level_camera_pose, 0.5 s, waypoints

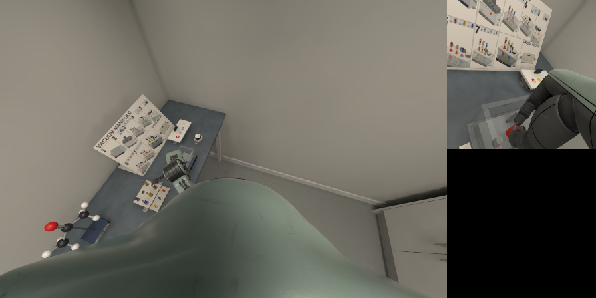R -260 762 346, -3 100 6, -36 -6 93, 3, tips 20 38 148, 22 67 150, 8 53 77, -14 51 68. Base. Camera 1749, 0 86 52, 100 0 0
R435690337497600506464494593003t500500500i500500500m500500500r500500500 B500500500

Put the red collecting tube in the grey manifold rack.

R435693336498600506463494593000t502512497i502489496m500499500
